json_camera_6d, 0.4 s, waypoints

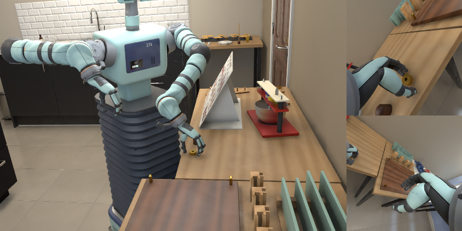R -199 -16 1047, 7 93 37, 76 18 -62, 46, tips 12 10 105, 20 68 106, 5 69 105. L 73 138 1255, 7 93 37, -91 -9 41, 44, tips 13 -9 105, 20 -67 106, 5 -65 106. Base. Camera 605, -7 -93 -36
{"right": {"position": [-0.199, -0.016, 1.047], "rotation": [0.646, -0.324, 0.691, 0.760, 0.185, -0.623], "gripper": 0.046, "thumb": [0.012, 0.010, 0.105], "index": [0.020, 0.068, 0.106], "middle": [0.005, 0.069, 0.105]}, "left": {"position": [0.073, 0.138, 1.255], "rotation": [-0.411, 0.367, -0.835, -0.909, -0.091, 0.407], "gripper": 0.044, "thumb": [0.013, -0.009, 0.105], "index": [0.020, -0.067, 0.106], "middle": [0.005, -0.065, 0.106]}, "base": [0.000, 0.000, 0.000]}

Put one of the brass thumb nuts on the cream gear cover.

{"right": {"position": [-0.199, -0.015, 1.047], "rotation": [0.645, -0.331, 0.689, 0.760, 0.181, -0.625], "gripper": 0.046, "thumb": [0.012, 0.009, 0.105], "index": [0.020, 0.069, 0.106], "middle": [0.005, 0.068, 0.105]}, "left": {"position": [0.073, 0.138, 1.255], "rotation": [-0.411, 0.367, -0.835, -0.909, -0.088, 0.408], "gripper": 0.030, "thumb": [0.013, -0.015, 0.105], "index": [0.020, -0.058, 0.106], "middle": [0.006, -0.055, 0.106]}, "base": [0.000, 0.000, 0.000]}
